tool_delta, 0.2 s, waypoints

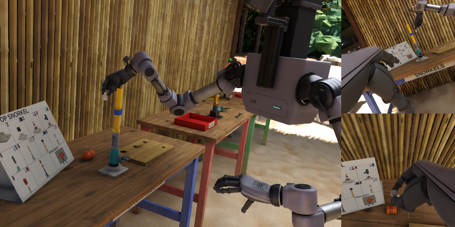R -267 262 1434, -30 83 -47, -78 7 62, 4, tips 14 32 124, 21 57 126, 5 45 62, -12 43 55, -28 40 50. L 252 466 939, -50 75 44, 75 62 -21, 96, tips 15 12 123, 26 -105 124, 5 -106 125, -16 -106 122, -40 -102 103. Base. Camera 587, 2 22 97, 99 -11 0

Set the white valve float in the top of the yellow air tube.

R533469477508503486496t503514496i499485494m500500500r500500500l500500500 L500500500 B500500500
